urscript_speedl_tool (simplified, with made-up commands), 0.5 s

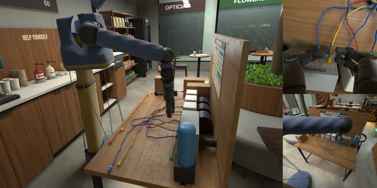R 152 483 952, 7 100 -3, 23 2 97, 26, tips 0 -25 158, 15 24 160, -15 24 160. Base. Camera 637, -2 34 94, 100 5 0

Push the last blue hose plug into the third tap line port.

speedl(in_tool([0.145, -0.147, 0.016, -0.01, 0.00, 0.05]), a=5)
rq_move(211)
set_thumb([0.000, 0.000, 0.000])
set_index([0.000, 0.000, 0.000])
set_middle([0.000, 0.000, 0.000])
set_base([0.000, 0.000, 0.000])
